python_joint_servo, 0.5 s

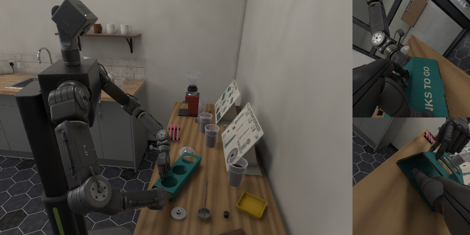R joints 14 49 -57 86 92 -30 -69, 380 -195 -17, 4 8 -100, 36 93 9, 25, tips 46 87 63, 22 120 81, 4 129 85, -15 122 82, -34 104 69. L joints 38 21 -76 77 97 -39 -89, 408 -65 51, 16 -33 -93, 34 91 -26, 46, tips 20 1 101, 13 -77 102, 5 -37 63, -9 -34 56, -18 -33 50. Torso joints 928. Base. Camera 289 -944 808, 17 88 -43, 98 -18 2
right.servo_j([0.253, 0.851, -0.987, 1.499, 1.600, -0.526, -1.203])
right.gripper.move(0.025)
right.move_thumb(0.046, 0.087, 0.063)
right.move_index(0.022, 0.120, 0.081)
right.move_middle(0.004, 0.129, 0.085)
right.move_ring(-0.015, 0.122, 0.082)
right.move_little(-0.034, 0.104, 0.069)
left.servo_j([0.660, 0.367, -1.327, 1.344, 1.691, -0.679, -1.558])
left.gripper.move(0.046)
left.move_thumb(0.020, 0.001, 0.101)
left.move_index(0.013, -0.077, 0.102)
left.move_middle(0.005, -0.037, 0.063)
left.move_ring(-0.009, -0.034, 0.056)
left.move_little(-0.018, -0.033, 0.050)
torso.move(0.928)
base.move(0.000, 0.000, 0.000)

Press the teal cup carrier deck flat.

right.servo_j([0.274, 0.854, -1.002, 1.476, 1.569, -0.550, -1.160])
right.gripper.move(0.011)
right.move_thumb(0.047, 0.087, 0.063)
right.move_index(0.023, 0.121, 0.081)
right.move_middle(0.011, 0.105, 0.104)
right.move_ring(-0.014, 0.123, 0.081)
right.move_little(-0.034, 0.103, 0.071)
left.servo_j([0.668, 0.323, -1.317, 1.292, 1.712, -0.711, -1.612])
left.gripper.move(0.031)
left.move_thumb(0.007, -0.004, 0.101)
left.move_index(0.018, -0.077, 0.102)
left.move_ring(-0.009, -0.033, 0.055)
base.move(-0.005, 0.003, 0.015)
